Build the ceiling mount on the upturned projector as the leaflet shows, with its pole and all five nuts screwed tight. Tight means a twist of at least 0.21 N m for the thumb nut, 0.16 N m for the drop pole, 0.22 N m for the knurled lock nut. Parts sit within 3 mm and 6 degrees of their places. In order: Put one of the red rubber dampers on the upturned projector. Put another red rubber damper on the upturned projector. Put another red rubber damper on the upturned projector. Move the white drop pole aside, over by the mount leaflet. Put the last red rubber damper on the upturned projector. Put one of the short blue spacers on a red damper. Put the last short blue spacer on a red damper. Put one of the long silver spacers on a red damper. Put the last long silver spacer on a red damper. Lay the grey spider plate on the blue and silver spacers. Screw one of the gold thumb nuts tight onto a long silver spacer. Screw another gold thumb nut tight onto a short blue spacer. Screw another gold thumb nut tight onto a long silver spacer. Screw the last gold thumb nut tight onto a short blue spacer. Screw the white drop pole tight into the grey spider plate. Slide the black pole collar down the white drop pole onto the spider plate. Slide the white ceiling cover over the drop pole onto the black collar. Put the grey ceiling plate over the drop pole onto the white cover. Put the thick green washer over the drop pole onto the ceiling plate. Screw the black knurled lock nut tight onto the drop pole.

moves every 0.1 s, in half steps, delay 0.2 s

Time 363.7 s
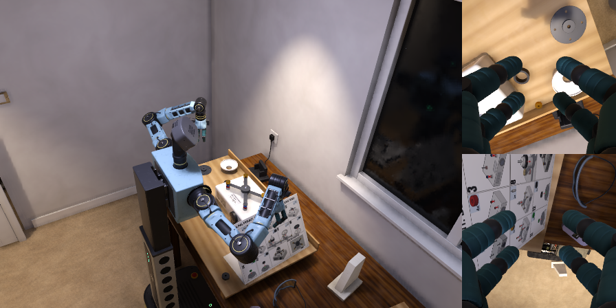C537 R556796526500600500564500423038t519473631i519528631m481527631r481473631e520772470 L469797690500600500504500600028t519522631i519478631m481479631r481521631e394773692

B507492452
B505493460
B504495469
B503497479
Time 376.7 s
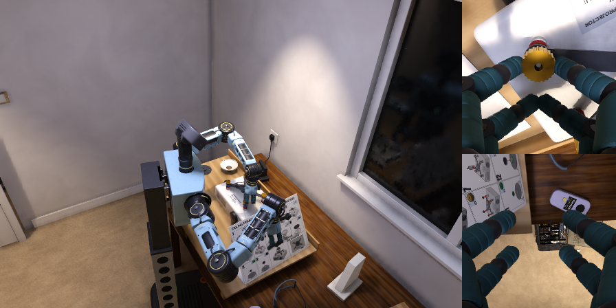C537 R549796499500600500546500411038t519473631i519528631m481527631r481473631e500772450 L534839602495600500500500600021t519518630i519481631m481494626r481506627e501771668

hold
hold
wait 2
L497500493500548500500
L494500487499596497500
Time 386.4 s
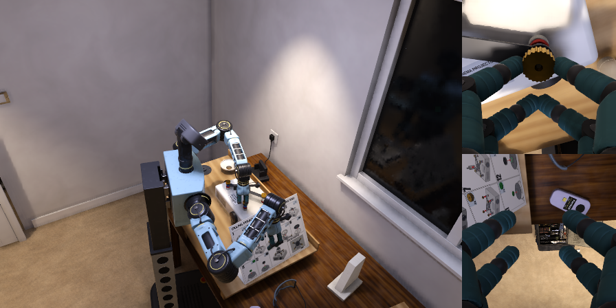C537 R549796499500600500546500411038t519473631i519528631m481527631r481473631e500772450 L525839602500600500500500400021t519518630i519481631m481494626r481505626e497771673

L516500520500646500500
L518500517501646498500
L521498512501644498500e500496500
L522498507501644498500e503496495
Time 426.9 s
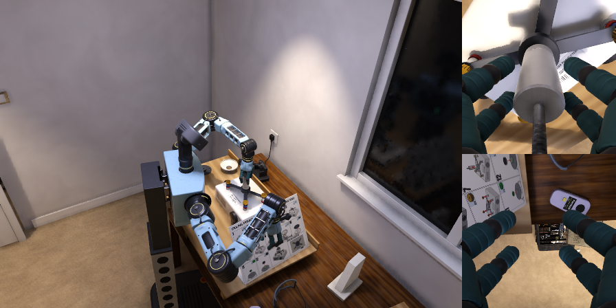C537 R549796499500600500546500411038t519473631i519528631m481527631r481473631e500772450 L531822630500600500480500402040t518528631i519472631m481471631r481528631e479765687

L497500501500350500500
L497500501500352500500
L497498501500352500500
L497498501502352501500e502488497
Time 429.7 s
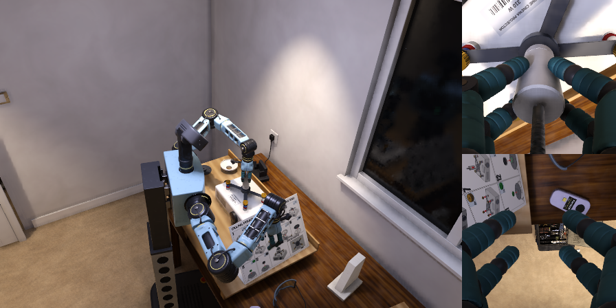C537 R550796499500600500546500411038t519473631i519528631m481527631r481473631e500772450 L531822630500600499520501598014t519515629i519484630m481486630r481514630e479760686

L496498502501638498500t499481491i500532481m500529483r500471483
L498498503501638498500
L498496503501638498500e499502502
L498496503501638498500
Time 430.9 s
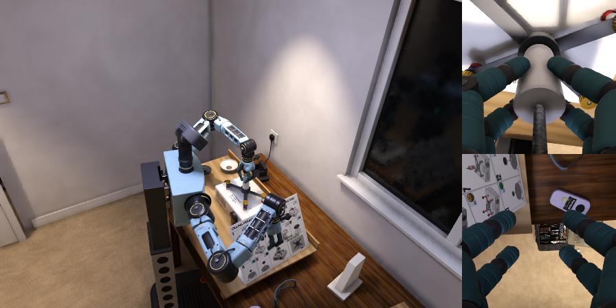C537 R549796499500600500546500411038t519473631i519528631m481527631r481473631e500772450 L530823630500600500558500419013t519514629i519485630m481487630r481514630e479764687

L499496502499640497500e500504500
L499496502498640499500
L499496502501640498500
L499496502501638498500
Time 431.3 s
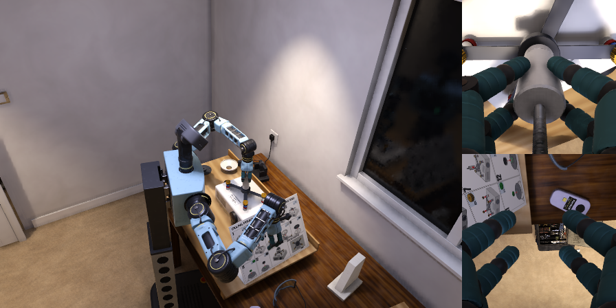C537 R549796500500600500546500411038t519473631i519528631m481527631r481473631e500772450 L530823630500600500484500401013t520514629i519485630m481487630r481514630e479766687

L499496502501638498500
L499496502498638499500e500502500
L499496502498638499500
L497496501498638499500
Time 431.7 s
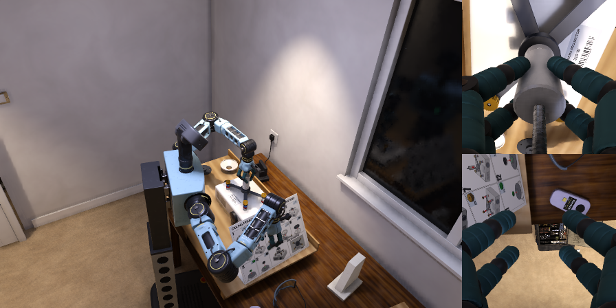C537 R549796500500600500546500411038t519473631i519528631m481527631r481473631e500772450 L531823630500600500419500441013t520514629i519485630m481487630r481514630e479767687

L497496501501638498500
L497496501501640498500
L497496501501626498500e500500500
L497496501500588500500i501531481m501528484r501471483
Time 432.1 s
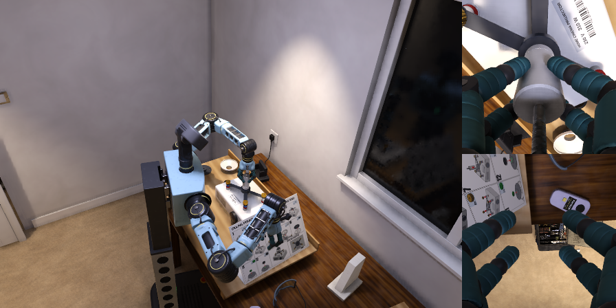C537 R550796500500600500546500411038t519473631i519528631m481527631r481473631e500772450 L531823630500600500401500514013t520514629i519485630m481487630r481514629e479767687

Li501532481m501528484r501471483
Lt498482492i501531482m501527485r501472484
Lt498488495i502523488m502519490r502480490
Li502523489m502519491r502480491
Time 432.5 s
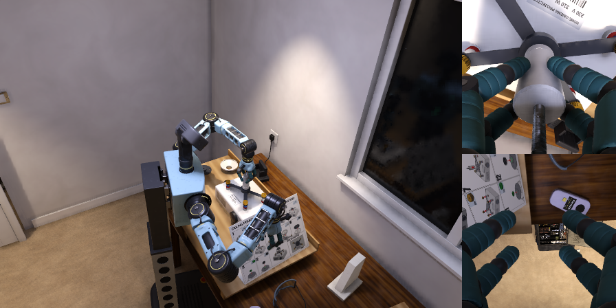C537 R549796499500600500546500411038t519473631i519528631m481527631r481473631e500772450 L531823630500600500418500558013t520514629i519485630m481487630r481514629e479768687

Lt499489496i502521490m502517492r502482492
Lt500495498i501510496m501508497r501492497
L497498501498498499500t500500499i500499500m500500499r500501500
L497498501498468499500t500502500i500498500m500498500r500502500
L497498501500424500500t500504500i500496500m500496500r500504500
L497498501499386502500t499510501i500490500m500489501r500511501
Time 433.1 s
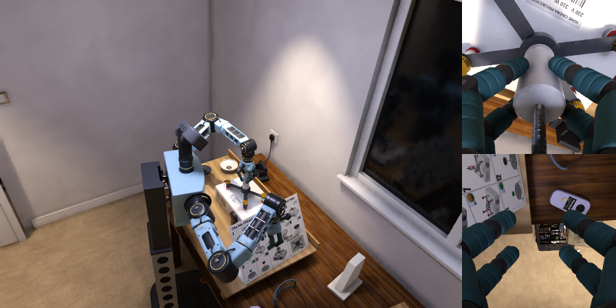C537 R549796500500600500546500411038t519473631i519528631m481527631r481473631e500772450 L531823630500600500419500558016t520516630i519483630m481485630r481515630e479768687

L497498501499366502500t499512501i500489500m500487501r500513501
L497498501500358500500t499508501i500492501m500491501e501492498
L497500501500356500500i500497500r500504500
L497500501500354500500m500499500
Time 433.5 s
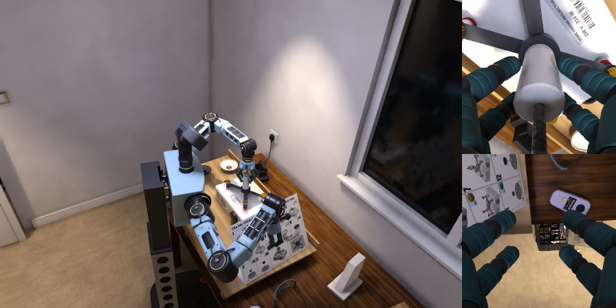C537 R549796500500600500546500411038t519473631i519528631m481527631r481473631e500772450 L531822630500600499401500511034t519525630i519475631m481476631r481524631e479768687

L497500501499354502500
L497500501499354502500t500499500e501492498
L497498501500354500500
L497498501500356500500
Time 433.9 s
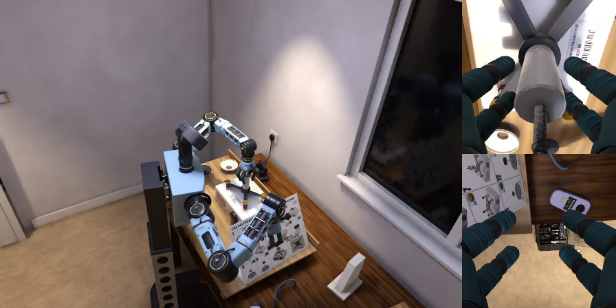C537 R549796500500600500546500411038t519473631i519528631m481527631r481473631e500772450 L531822630500600500424500435040t519529631i519472631m481472631r481528631e479767687

L496498502500356500500
L496500502500356500500e498490499
L497500501500354500500
L497500501500354500500
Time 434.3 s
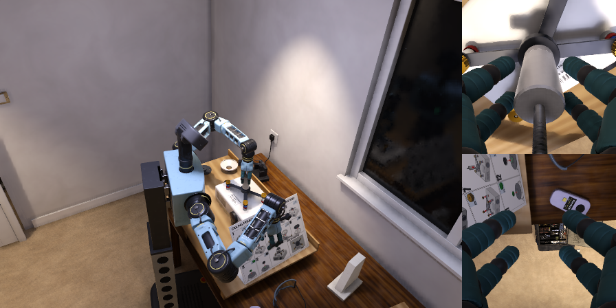C537 R549796500500600500546500411038t519473631i519528631m481527631r481473631e500772450 L531822630500600500495500400039t519528631i519472631m481472631r481528631e479766687

L497498501500354500500
L497498501500354500500e497490501
L497498501499354502500
L497500501499356502500
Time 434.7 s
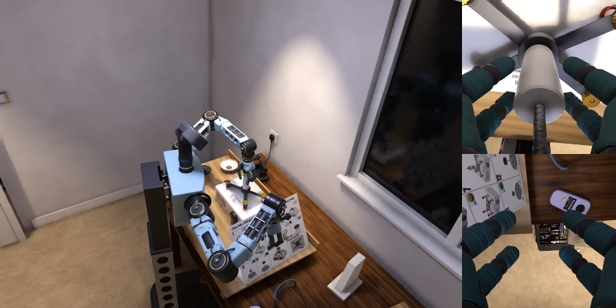C537 R549796500500600500546500411038t519473631i519528631m481527631r481473631e500772450 L531822630500600500569500428039t519528631i519472631m481472631r481528631e479764687

L497500501499356502500
L499500502500356500500e502492497
L499498502500354500500
L497498501500354500500
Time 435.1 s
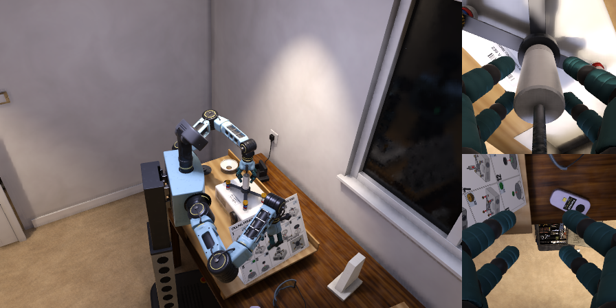C537 R549796500500600500546500411038t519473631i519528631m481527631r481473631e500772450 L531822630500600499600500501039t519528631i519472631m481472631r481528631e479763687

L497498501499354502500e498488499
L497500501499354502500
L497500501499354502500
L497500501499356502500
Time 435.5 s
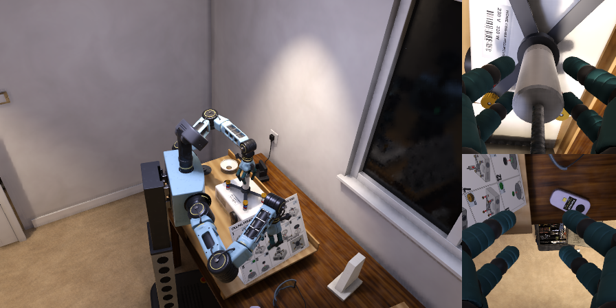C537 R549796500500600500546500411038t519473631i519528631m481527631r481473631e500772450 L531822630500600500568500574039t519528631i519472631m481472631r481528631e479762687

L497498501500356500500
L497498501500388500500e499488497
L497498501500432500500
hold
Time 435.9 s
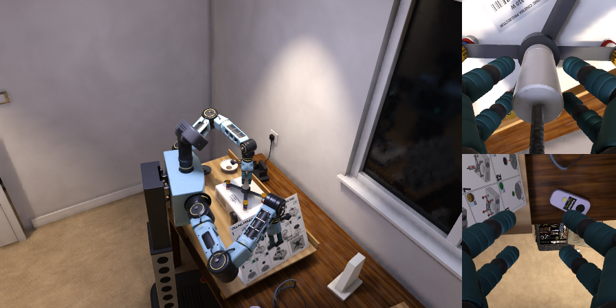C537 R549796500500600500546500411038t519473631i519528631m481527631r481473631e500772450 L531822630500600500493500600039t519528631i519472631m481472631r481528631e479760686

hold
hold
hold
Lt500492500i500508500m500508500r500492500
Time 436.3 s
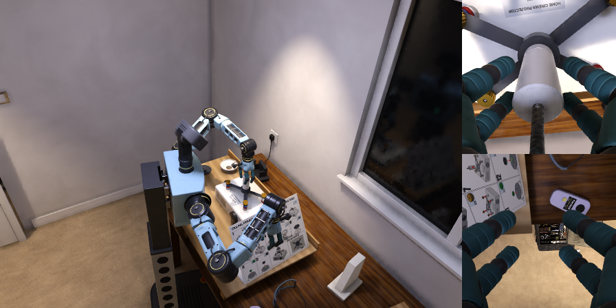C537 R549796499500600500546500411038t519473631i519528631m481527631r481473631e500772450 L531822630500600500464500593039t519528631i519472631m481472631r481528631e479759686

Lt500488500i500511500m500512500r500489500
L497500501500502500500t500488500i500511500m500512500r500489500
L497500501500510500500t500495500i500508500r500492500
L497500501501546498500t500495498i500509497m500509497r500491497
L499500502501586498500t500487494i500519492m500520491r500482492
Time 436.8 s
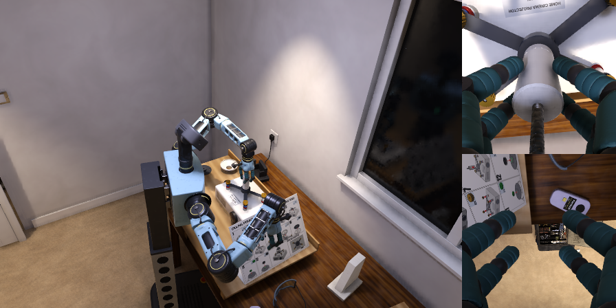C537 R549796500500600500546500411038t519473631i519528631m481527631r481473631e500772450 L531822630500600500464500593020t519517631i519481631m481481631r481519631e479759686

L499500502501620498500t500484493i500524489m500524488r500477489
L497498501500636500500t500483492i500526487m500526486r500475487
L497498501500642500500t499482491i500528484m500528484r500473485e502506501
L497498501501644498500t499481490i500531482m500530482r500471483
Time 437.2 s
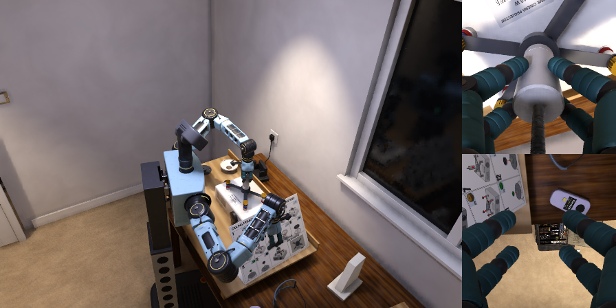C537 R549796499500600500546500411038t519473631i519528631m481527631r481473631e500772450 L531823630500600500501500600014t519515630i519484630m481485630r481515630e479760686

L497498501501646498500
L497498501501646498500
L497498501501646498500
L498498503501646498500e499504502
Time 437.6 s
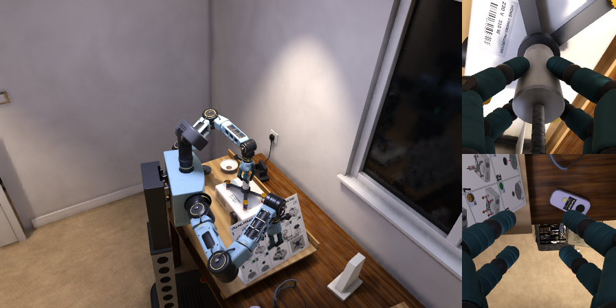C537 R549796500500600500546500411038t519473631i519528631m481527631r481473631e500772450 L531823630500600500572500569013t519514629i519484630m481486630r481514630e479762686

L498498503501646498500
L498498503501644498500
L498498503501644498500
L498498503501644498500
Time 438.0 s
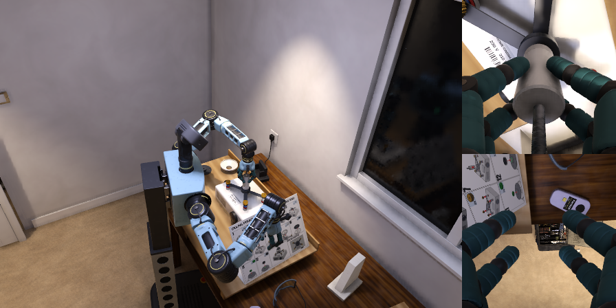C537 R549796499500600500546500411038t519473631i519528631m481527631r481473631e500772450 L531823630500600500600500494013t519514629i519484630m481486630r481514629e479763687

L499498502501646498500e499502502
L499498502500646500500
L499498502500646500500
L499498502500646500500
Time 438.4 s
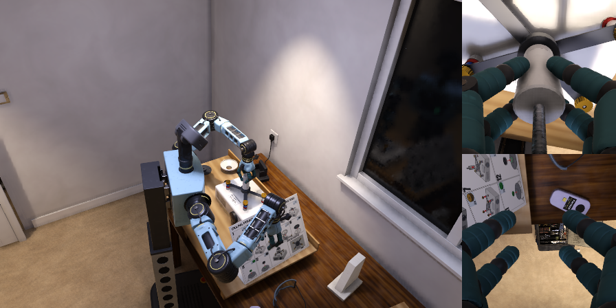C537 R549796499500600500546500411038t519473631i519528631m481527631r481473631e500772450 L531823630500600500564500424013t519514629i519484630m481486630r481514629e479765687

L499498502499644497500
L499498502499644497500e500504500
L499498502499644497500
L499498502501646498500
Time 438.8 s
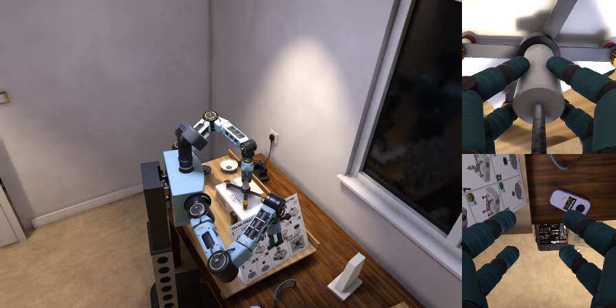C537 R549796500500600500546500411038t519473631i519528631m481527631r481473631e500772450 L530823630500600500488500401013t519514629i519484630m481486630r481514629e479766687

L499498502500646500500
L499498502500646500500
L499498502500646500500i501531481m501528483r501472483e500500500
L499498502501646498500
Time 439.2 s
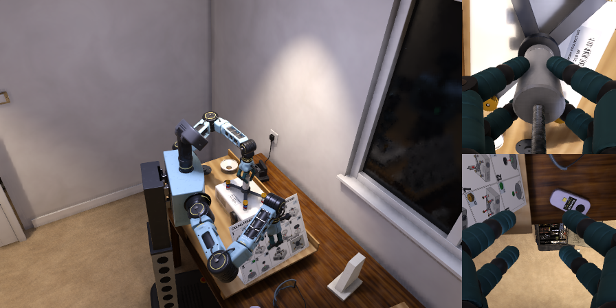C537 R549796500500600500546500411038t519473631i519528631m481527631r481473631e500772450 L531823630500600500420500440013t520514629i519484630m481486629r481514629e479767687

L497498501501646498500
L497496501501638498500
L497496501500600500500
L497496501500556500500
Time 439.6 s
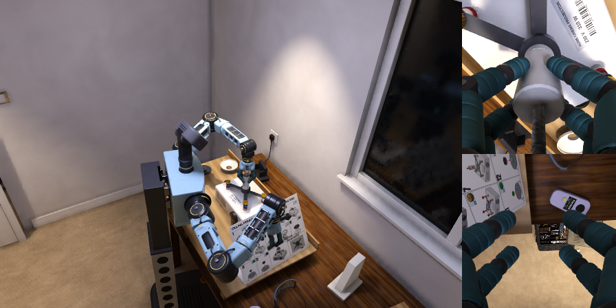C537 R549796499500600500546500411038t519473631i519528631m481527631r481473631e500772450 L531823630500600500402501518013t520514629i519485630m481487629r481514629e479767687

Lt498482491i501531481m501528484r501472484
Lt498487495i501524488m501521490r501479490
Lt498488495i501522489m501519491r501481491
Li501522489m501519491r501481491
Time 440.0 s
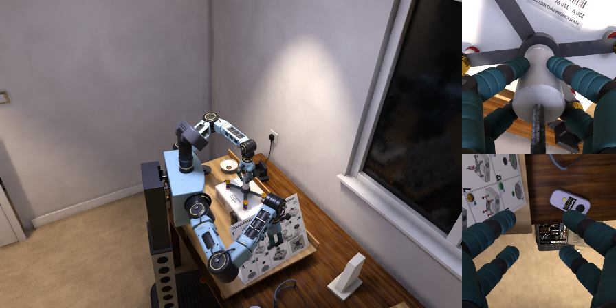C537 R549796500500600500546500411038t519473631i519528631m481527631r481473631e500772450 L531823630500600499418500558013t520514629i519485630m481487629r481514629e479768687

Lt499494498i501512495m501510496r501490496
L497498501500498500500t500499500i500501500m500501500r500499500
L497498501500474500500t500502500i500498500m500498500r500502500
L497498501500432500500t500504500i500496500m500496500r500504500
L497498501500392500500t500510500i500490500m500490500r500510500e501492498
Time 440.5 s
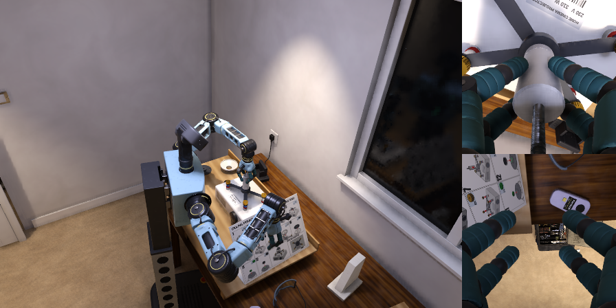C537 R549796500500600500546500411038t519473631i519528631m481527631r481473631e500772450 L531823630500600500418500557016t520515630i519483630m481485630r481516630e479768687

L497500501500368500500t499512500i500489500m500488500r500512500
L497500501498358499500t499508501i500492501m500491501r500509501
L497500501498356499500i500497501
L497498501498354499500r500501501e497492501
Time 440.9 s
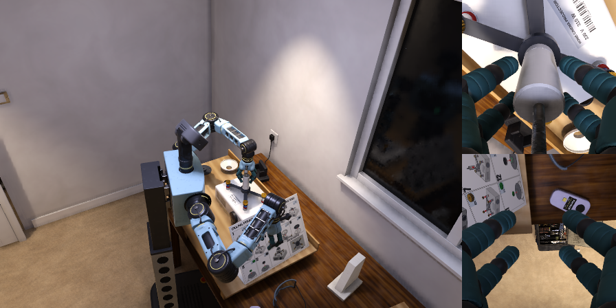C537 R549796500500600500546500411038t519473631i519528631m481527631r481473631e500772450 L531823630500600500400500504037t519526630i519473630m481474631r481525630e479767687

L497498501499354502500
L497498501499354502500
L497498501499356502500
L499500502500356500500e500494500
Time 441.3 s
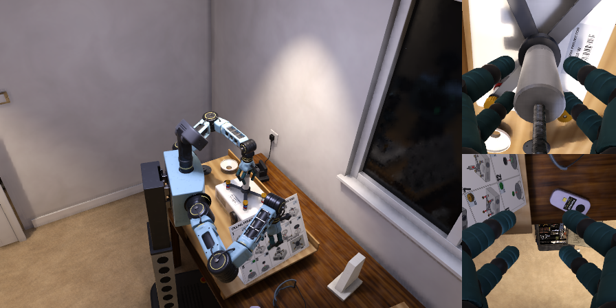C537 R549796500500600500546500411038t519473631i519528631m481527631r481473631e500772450 L531823630500600500429500430040t519528631i519472631m481472631r481528631e479766687

L499500502500356500500
L497500501500354500500
L497500501500354500500e497488501
L497498501500354500500
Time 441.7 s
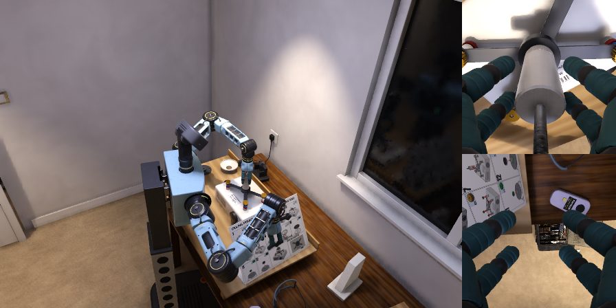C537 R549796500500600500546500411038t519473631i519528631m481527631r481473631e500772450 L531823630500600500502500400040t519528631i519472631m481472631r481528631e479766687

L497498501500354500500
L497498501500356500500
L497500501498356499500
L497500501498356499500e498490499
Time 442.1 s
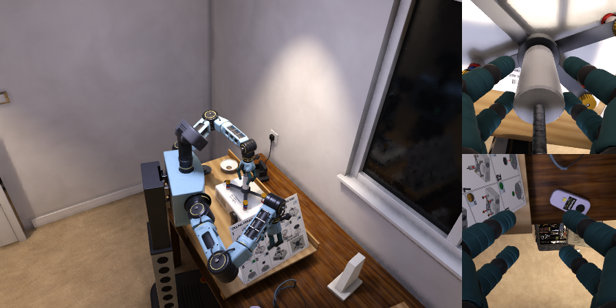C537 R549796499500600500546500411038t519473631i519528631m481527631r481473631e500772450 L531823630500600500575500434040t519528631i519472631m481472631r481528631e479764687

L497500501499354502500
L497498501499354502500
L497498501499354502500
L497498501500354500500
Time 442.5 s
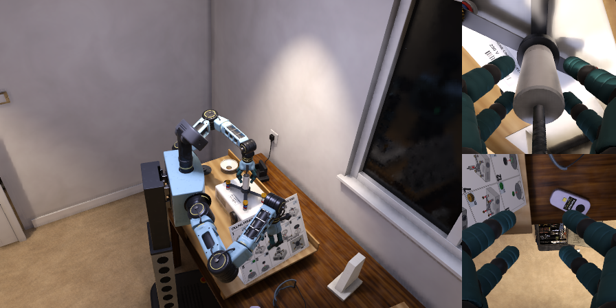C537 R549796500500600500546500411038t519473631i519528631m481527631r481473631e500772450 L531823630500600500600500508040t519528631i519472631m481472631r481528631e479763687

L497500501500354500500e502490497
L497500501499356502500
L497500501497356501500
L499498502497356501500
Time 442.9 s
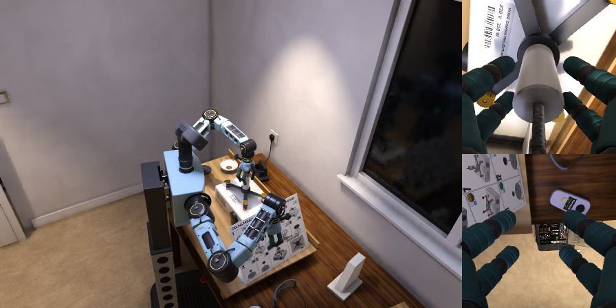C537 R549796500500600500546500411038t519473631i519528631m481527631r481473631e500772450 L531823630500600500562500579040t519528631i519472631m481472631r481528631e479762687

L499498502500354500500e499488497
L499500502500378500500
L497500501500422500500
hold
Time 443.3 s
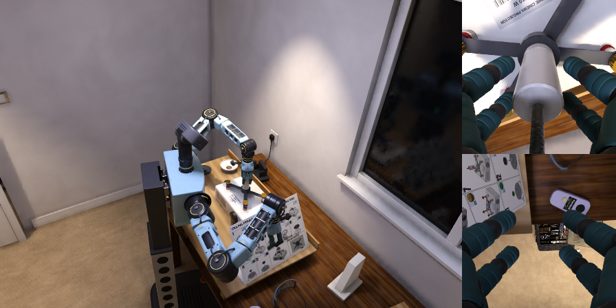C537 R549796500500600500546500411038t519473631i519528631m481527631r481473631e500772450 L531823630500600500486500599040t519528631i519472631m481472631r481528631e479761686

hold
hold
hold
Lt500494500i500507500m500507500r500494500
